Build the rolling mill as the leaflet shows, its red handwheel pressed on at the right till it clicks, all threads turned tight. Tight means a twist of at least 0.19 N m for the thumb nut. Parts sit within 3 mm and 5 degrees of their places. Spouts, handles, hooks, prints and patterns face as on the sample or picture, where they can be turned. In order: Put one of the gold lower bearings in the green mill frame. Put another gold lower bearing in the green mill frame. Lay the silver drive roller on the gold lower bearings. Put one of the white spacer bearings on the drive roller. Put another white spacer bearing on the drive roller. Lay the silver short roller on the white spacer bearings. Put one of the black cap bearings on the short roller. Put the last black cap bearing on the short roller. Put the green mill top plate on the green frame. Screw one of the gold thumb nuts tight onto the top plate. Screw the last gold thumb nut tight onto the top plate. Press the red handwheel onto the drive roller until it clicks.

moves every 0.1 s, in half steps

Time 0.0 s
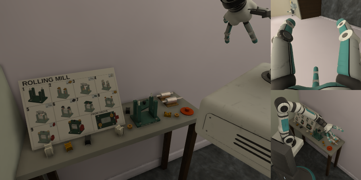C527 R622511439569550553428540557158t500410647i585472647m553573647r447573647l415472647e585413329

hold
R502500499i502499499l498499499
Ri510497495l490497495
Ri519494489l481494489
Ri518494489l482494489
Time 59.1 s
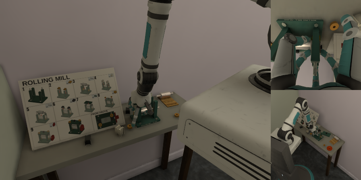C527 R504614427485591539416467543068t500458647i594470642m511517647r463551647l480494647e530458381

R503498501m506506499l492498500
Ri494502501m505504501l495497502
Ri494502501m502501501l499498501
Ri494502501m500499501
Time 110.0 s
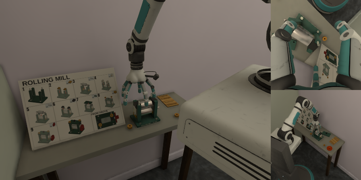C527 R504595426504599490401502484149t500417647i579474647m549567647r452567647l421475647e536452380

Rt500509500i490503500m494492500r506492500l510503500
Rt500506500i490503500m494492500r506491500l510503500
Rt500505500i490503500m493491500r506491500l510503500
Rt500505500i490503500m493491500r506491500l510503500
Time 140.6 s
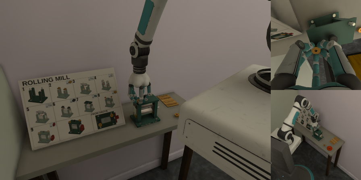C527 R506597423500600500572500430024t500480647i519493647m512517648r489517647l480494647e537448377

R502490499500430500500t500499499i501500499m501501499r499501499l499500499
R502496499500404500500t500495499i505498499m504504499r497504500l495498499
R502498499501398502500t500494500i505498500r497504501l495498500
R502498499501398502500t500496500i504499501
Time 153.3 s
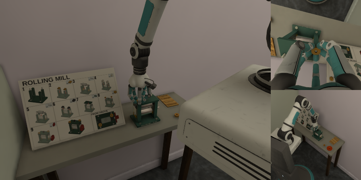C527 R506598423500600500408500540020t500482646i517494646m511515647r489515646l483495647e537449378

R502496499500604500500
R502496499500604500500
R502496499500606500500
R502496499498606501500
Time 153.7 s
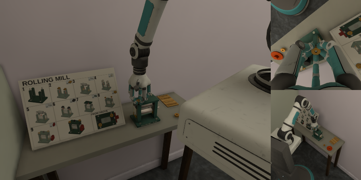C527 R506598423500600500464500593020t500482646i517494646m511515647r489515646l483495647e536449378

R502498499498604501500
R502498499500604500500
R502496499500604500500
R502496499500604500500i480509487m487480485r510481487
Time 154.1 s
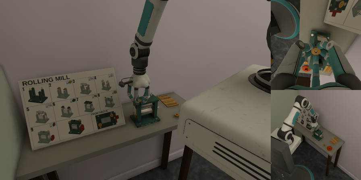C527 R506598423500600500541500591020t500482646i517494646m511515647r489515646l483495647e536449378

R502496499500606500500
R502496499500606500500
R502496499500604500500
R502496499500604500500
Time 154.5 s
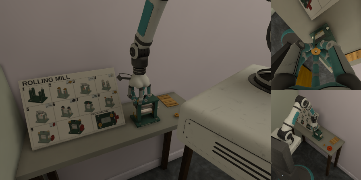C527 R506598423500600500594500535020t500482646i517494646m511515647r489515646l483495647e536449378

R504496498500604500500
R504496498500604500500
R502496499500606500500
R502496499500604500500
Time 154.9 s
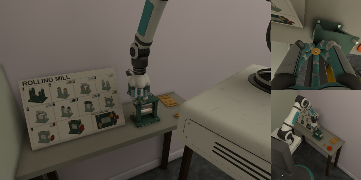C527 R506598423500600500595500468020t500482646i517494646m511515647r489514646l483495647e536449378

R502496499500576500500
R502496499500536500500
hold
hold
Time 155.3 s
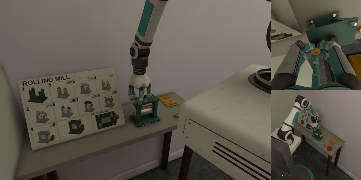C527 R506598423500600500571500429020t500482646i517494646m511515647r489514646l483495647e536449378

Ri480510488m488480486
hold
hold
R504494498
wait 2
Rt500511495i486507492m491485491r508487492l517505491
R501494497500498500500t500503499i496502498m497496498r502496498l505502498
R501488497t500500499i501500500m500501500r500501500l499500500
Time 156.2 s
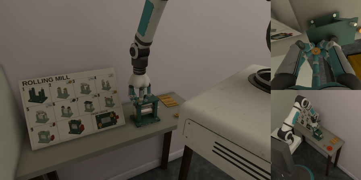C527 R506598423500600500571500430022t500481647i518494647m511515647r489515646l482494647e536449378

R501484497500490500500t500500499
R501484497500454500500t500500499i500500499m500500499r500500499
R504490498500416500500t500499499i500500499m501500499r499500499l499500499
R504498498501400502500t500496500i503499500m502502500r498503500l497499500
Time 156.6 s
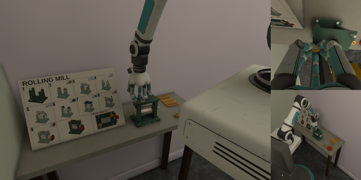C527 R506596423500600500594500466024t500480646i519494646m512516646r488515645l481494647e537447377

R502500499501398502500t500495500i505498500m504504500r497505501l495498500
R502498499500398500500t500496501m503504500
R502498499500396500500i503499500
R502498499500396500500
